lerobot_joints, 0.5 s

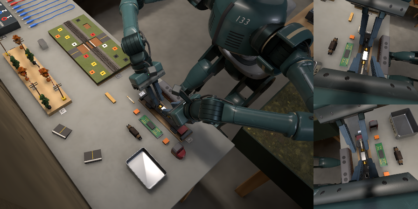R joints 90 16 -83 82 -70 68 -38, 472 89 83, -11 58 -81, 98 18 0, 16. L joints 114 59 -115 110 -53 48 -44, 454 142 80, 13 -65 -75, -98 -19 0, 30. Torso joints 298. Camera 745 473 789, -31 -44 -84, -85 53 4
{"right_j1.pos": 89.7, "right_j2.pos": 15.7, "right_j3.pos": -82.6, "right_j4.pos": 81.6, "right_j5.pos": -70.3, "right_j6.pos": 67.9, "right_j7.pos": -37.6, "right_grip.pos": 15, "left_j1.pos": 113.5, "left_j2.pos": 59.1, "left_j3.pos": -115.0, "left_j4.pos": 110.4, "left_j5.pos": -52.9, "left_j6.pos": 48.0, "left_j7.pos": -43.5, "left_grip.pos": 27, "t1.pos": 297.9}

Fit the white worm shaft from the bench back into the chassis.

{"right_j1.pos": 96.7, "right_j2.pos": 9.9, "right_j3.pos": -90.0, "right_j4.pos": 73.6, "right_j5.pos": -74.6, "right_j6.pos": 80.6, "right_j7.pos": -37.2, "right_grip.pos": 15, "left_j1.pos": 109.1, "left_j2.pos": 59.6, "left_j3.pos": -114.2, "left_j4.pos": 110.6, "left_j5.pos": -51.9, "left_j6.pos": 43.5, "left_j7.pos": -46.9, "left_grip.pos": 27, "t1.pos": 297.9}
